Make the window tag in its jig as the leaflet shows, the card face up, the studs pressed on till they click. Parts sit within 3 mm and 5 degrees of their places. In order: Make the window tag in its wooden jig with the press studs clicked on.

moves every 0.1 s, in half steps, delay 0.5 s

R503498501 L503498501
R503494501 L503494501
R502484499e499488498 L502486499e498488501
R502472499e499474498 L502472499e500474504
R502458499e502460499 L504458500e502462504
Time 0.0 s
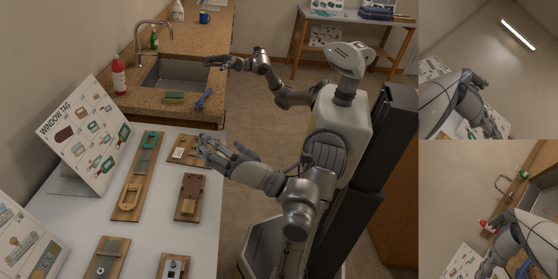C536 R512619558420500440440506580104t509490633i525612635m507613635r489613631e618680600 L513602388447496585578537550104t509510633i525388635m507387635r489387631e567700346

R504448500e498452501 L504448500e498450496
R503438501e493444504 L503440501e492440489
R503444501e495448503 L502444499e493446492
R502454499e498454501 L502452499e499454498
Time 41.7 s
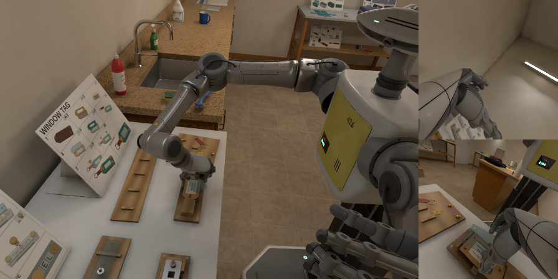C536 R501673426499598520600501503028t515521622i517581624m507548570r489546562e510597481 L541565300420497560555537575104t509510633i525388635m507387635r489387631e607662279

hold
hold
R493500504494498501500
R485500506488496502500
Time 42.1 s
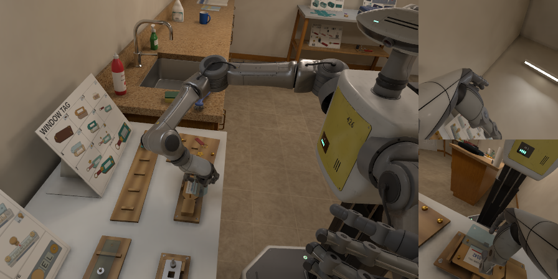C536 R503675425502598519599501488028t515521622i516581624m507548570r489546562e511600486 L541565300420496560555537575104t509510633i525388635m507387635r489387631e607662279

R479498507
R476498506
R479500502
R485500501
R492500502
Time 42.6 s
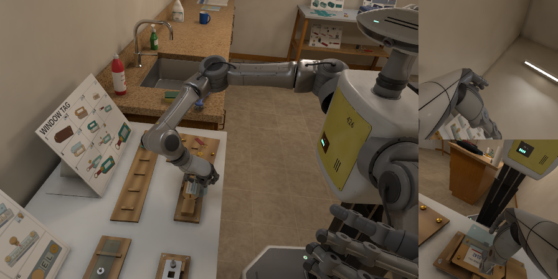C536 R502676425501599516599501489028t515521622i516581624m507548570r489546562e512600487 L541565300420496560555537575104t509510633i525388635m507387635r489387631e607662279

R496502502
R499504503
R501506502
R501506502
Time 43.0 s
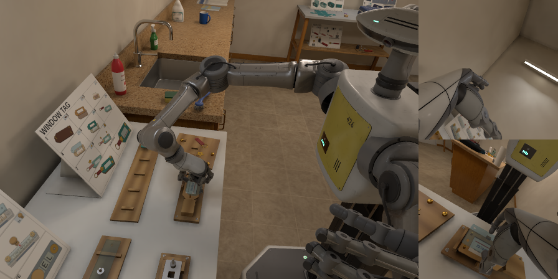C536 R497676425501599513599501489028t515521622i516581624m507548570r489546562e512601486 L541565300420497560555537575104t509510633i525388635m507387635r489387631e607662279

R504508503
R504508503
R504508503
R501506502
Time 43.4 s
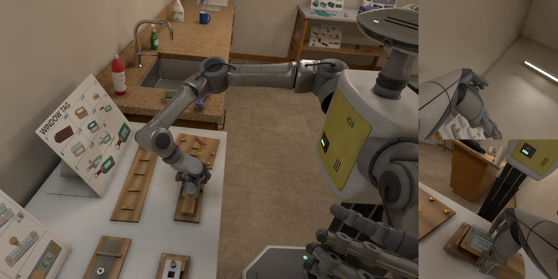C536 R496677425501599513599501489028t515521622i516581624m507548570r489546562e511601485 L541565300420496560555537575104t509510633i525388635m507387635r489387631e607662279

R501506502
R501504502
hold
R504500503
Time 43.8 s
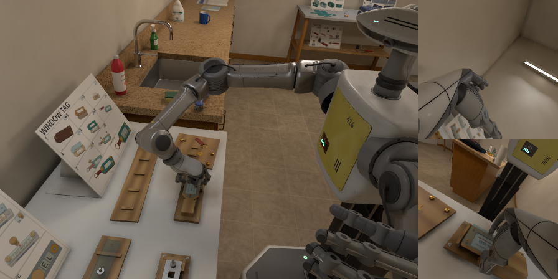C536 R496678425501599513599501489028t515521622i516581624m507548570r489546562e512602485 L541565300420496560555537575104t509510633i525388635m507387635r489387631e607662279

hold
hold
R501498502
Rt500505499
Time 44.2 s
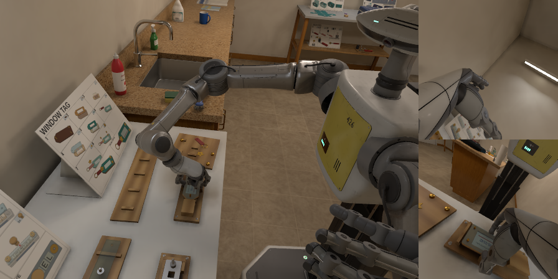C536 R495680425501599513599501490028t515521622i516581624m507548570r489546562e512603484 L541565300420496560555537575104t509510633i525388635m507387635r489387631e607662279

Rt500503500i501497500m500500502r500499502
Rt499499501i500502502m500500506r500498506
Rt499496502i500505503m500501508r500497507
Rt499495502i499506503m500500507r500498507
Rt499495501i499506502m500499505
Rt499495502i499507502
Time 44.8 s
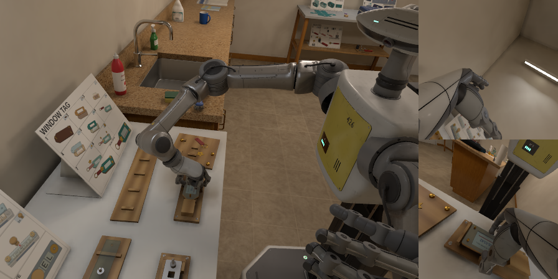C536 R496680425501599513599501489028t515521622i517581624m507548570r489546562e512603485 L541565300420496560555537575104t509510633i525388635m507387635r489387631e607662279

R503500501t499495502i499507502
R502494504t499497501i499506500
R494482514
R484468529500496500500t500500499i499504499
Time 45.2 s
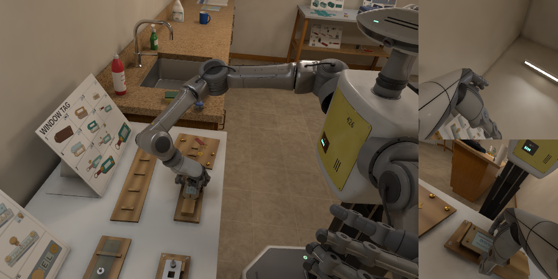C536 R495679425501599513599501489031t514518624i517582626m507547580r489543571e512603485 L541565300420496560555537575104t509510633i525388635m507387635r489387631e607662279

R473462546503478501500t500501499i500498499
R467468556507458501500t500502499
R465478557514444501500i500497499
R468484554520440503500i500498500
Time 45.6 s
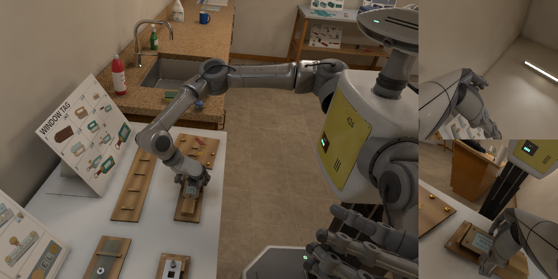C536 R495678426500599513599501490036t514515625i516587627m507547580r489543571e512602485 L541566300420496560555536575104t509510633i525388635m507387635r489387631e607662279

R470488550523440506500t500501500e491444457
R470490550524440510500e493442463
R473490551524440514500t500500499e496448472
R476492552524440514500t500499500e501458488
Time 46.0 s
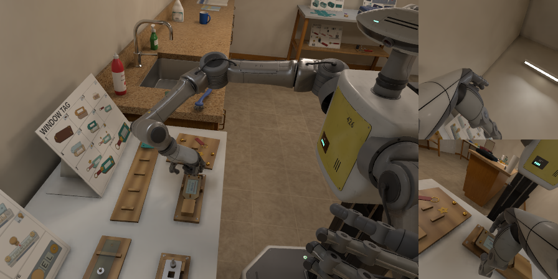C536 R488672437496599517599501515034t514517624i516586625m507547580r489543571e511595485 L541565300420497560555537575104t509510633i525388635m507387635r489387631e607662279

R474494553520440516500e503458496
R474494553518438517500
R475496554514436517500
R473494555510436515500
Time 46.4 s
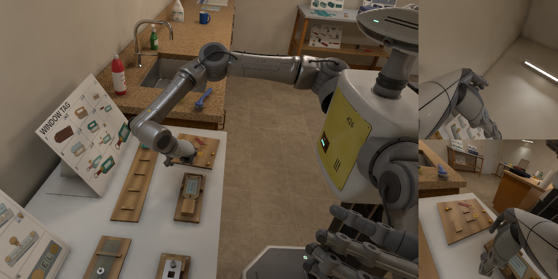C536 R481670447481594527584501554032t514517624i516584626m507547580r489543571e510585479 L541565300420496560555537575104t509510633i525388635m507387635r489387631e607662279

R473496555506436511500e516470555
R471498556504436507500e520472562
R470498557500436504500
R470496557501436502500
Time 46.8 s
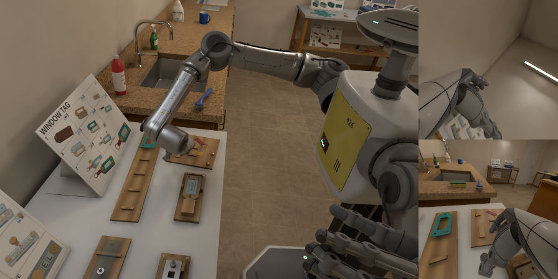C536 R475669458459587525553501585033t514516624i516584626m507547580r489543571e511575482 L541565300420496560555536575104t509510633i525388635m507387635r489387631e606662279

R471496556501436497500
R470498555501434493500
R469498556501434490500
R468498554503436489500e545476567
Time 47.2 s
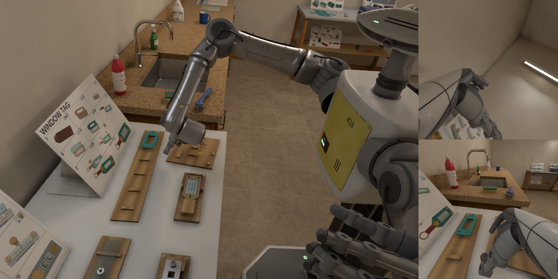C536 R467669468447584505510500599033t514516624i516584626m507547580r489543571e515568494 L541565300420496560555537575104t509510633i525388635m507387635r489387631e606662279

R468500551506436490500e545484562
R468500549506434490500e546502568
R469502548507434492500e549518574
R469502548506434494500e534516550
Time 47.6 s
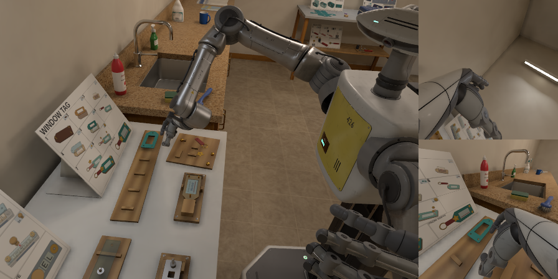C536 R461669478454587483465500594033t514516624i516584626m507547580r489543571e524562510 L541565300420496560555537575104t509510633i525388635m507387635r489387631e606662279

R471506547505434497500e509494509
R472504540502436499500e478472460
R476502531499446503500
R478500523497456504500e466494450
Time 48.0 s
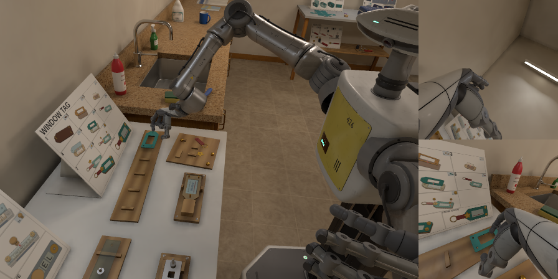C536 R455669487472591470428500569033t514516624i516584626m507547580r489543571e533561523 L541565300420496560555537575104t509510633i525388635m507387635r489387631e606662279

R485502519498464501500e475510470
R491508514500472500500
R497510511500484500500
R498506505500492500500
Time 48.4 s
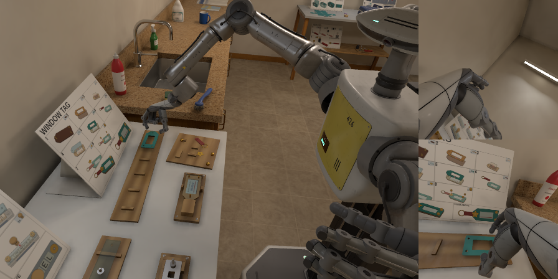C536 R450671495488592463405500532033t514516624i516584626m507547580r489543571e532558519 L541565300420497560555537575104t509510633i525388635m507387635r489387631e607662279

hold
hold
hold
R503508494
